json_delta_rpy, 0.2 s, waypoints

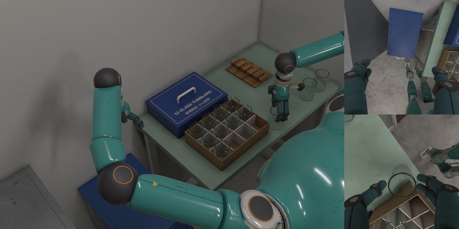R 345 -317 880, 0 1 -100, -77 64 0, 64, tips 0 -41 145, 12 40 146, -12 40 147. L 540 254 1075, 0 0 -100, 0 -100 0, 126, tips 0 75 145, 12 -74 147, -12 -74 147. Base. Camera -168 644 1968, 53 -45 -72, -70 -70 -8

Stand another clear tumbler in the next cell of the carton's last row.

{"right": {"position": {"x": -0.1, "y": 0.0, "z": 0.3}, "grip": 0.38, "thumb": {"thumb_x": 0.0, "thumb_y": 12.0, "thumb_z": 0.0}, "index": {"index_x": 0.0, "index_y": -12.0, "index_z": 0.0}, "middle": {"middle_x": 0.0, "middle_y": -12.0, "middle_z": 0.0}}, "left": {"position": {"x": 0.0, "y": 0.0, "z": -0.1}}}
